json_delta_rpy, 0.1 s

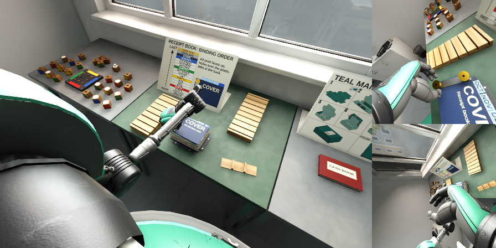R 424 -123 1338, -29 92 26, 70 38 -60, 19, tips 15 30 124, 24 64 125, 6 64 125, -10 40 66, -22 39 59. L 441 348 843, 1 0 -100, 22 -98 0, 32, tips 15 -24 125, 23 -70 126, 6 -70 125, -10 -40 66, -21 -40 59. Base. Head 32 50. Camera 71 41 1443, 53 34 -78, 53 -85 -1

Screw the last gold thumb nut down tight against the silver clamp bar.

{"left": {"position": {"x": 0.2, "y": -0.6, "z": 0.5}, "rotation": {"roll": 0.2, "pitch": 0.0, "yaw": 4.0}, "grip": 0.25, "thumb": {"thumb_x": 0.0, "thumb_y": -4.0, "thumb_z": 0.0}, "index": {"index_x": 0.0, "index_y": 4.0, "index_z": 0.0}, "middle": {"middle_x": 0.0, "middle_y": 4.0, "middle_z": 0.0}}}
